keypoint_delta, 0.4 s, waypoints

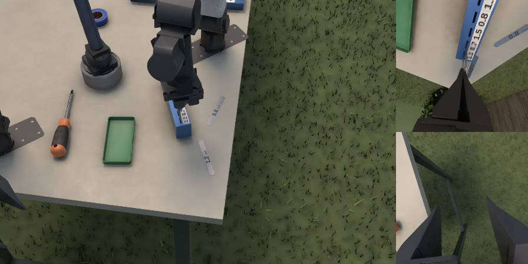R -342 855 436, 49 87 -10, -27 4 -96, 75. L -42 870 735, 6 96 -26, 96 1 26, 0. Camera 970, 0 80 60, 100 0 0

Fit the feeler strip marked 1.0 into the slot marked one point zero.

L500497500498500500507500502
